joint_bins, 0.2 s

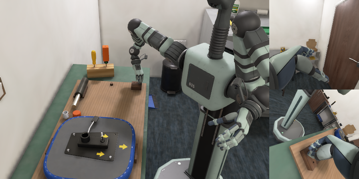R joints 143 69 -89 90 -65 -45 -133, 60 -524 55, 0 -2 -100, 34 94 -1, 4, tips 13 31 105, 20 47 106, 6 47 106, -8 34 53. L joints 170 -18 -66 144 -69 19 31, 433 309 469, 75 -47 -47, -61 -76 -23, 81, tips 13 10 103, 18 -89 104, 3 -89 105, -11 -90 102. Torso joints 761. Base. Camera 944 594 992, -49 -65 -58, -81 59 2

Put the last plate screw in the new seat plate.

128 128 127 127 127 128 129 0 128 128 128 128 128 128 127 128 127 128 129 127 128 128 128 128 128 128 128 255 128 128 128 128 128 128 128 128 128 128 128 128 128 128 128 128
